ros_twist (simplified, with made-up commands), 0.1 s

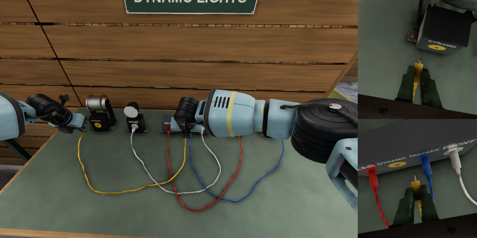R 612 1 68, 42 1 -91, 0 -100 -1, 12. L 612 450 69, 43 -1 -90, 1 -100 1, 11. Base. Camera 161 5 540, 76 4 -65, 6 -100 0

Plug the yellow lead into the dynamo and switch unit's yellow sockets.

right_twist: {linear: {x: 0.035, y: 0.061, z: -0.033}, angular: {x: 0.00, y: 0.00, z: 0.00}}
right_gripper: {position: 0.000}
left_twist: {linear: {x: 0.022, y: -0.070, z: -0.031}, angular: {x: 0.00, y: 0.00, z: 0.00}}
left_gripper: {position: 0.000}
cmd_vel: {linear: {x: 0.000, y: 0.000}, angular: {z: 0.00}}
